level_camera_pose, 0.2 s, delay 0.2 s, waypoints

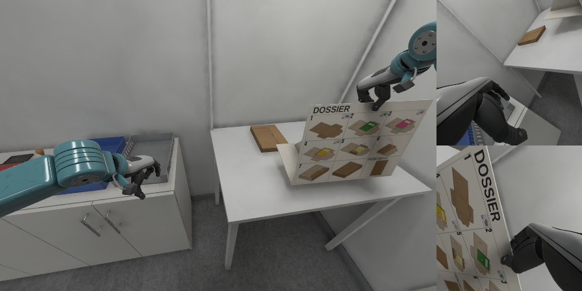R 486 214 452, 52 85 2, -29 16 94, 0, tips 15 41 123, 21 52 125, 3 51 124. L -212 401 298, 0 100 0, -24 0 -97, 47, tips 15 -4 124, 15 -89 124, 6 -43 74. Base. Camera 1422, 0 64 77, 100 0 0
R622554363552585502471516594000t500500500i500500500m500500500 L447600324500600500476500403047t500500500i500500500m500500500 B500500500

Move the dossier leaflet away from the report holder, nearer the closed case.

R622554363552585502471516595000t501533481i498476487m501489494 L447600325501600500476500403047t499500500 B480525492
